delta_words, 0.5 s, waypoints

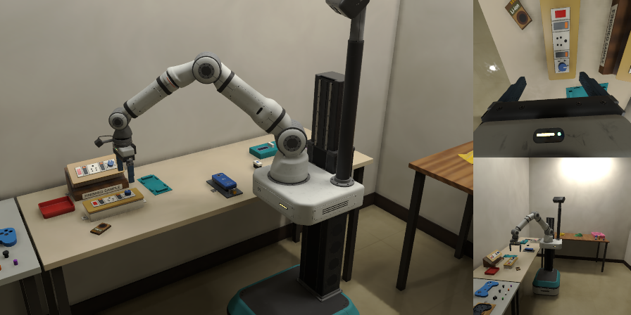R -432 777 1581, -1 100 0, -53 -1 85, 110. Base. Camera 1697, 0 41 91, 100 1 0

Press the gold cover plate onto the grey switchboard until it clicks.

R right 9 up 5 tipaway 0 B500500500
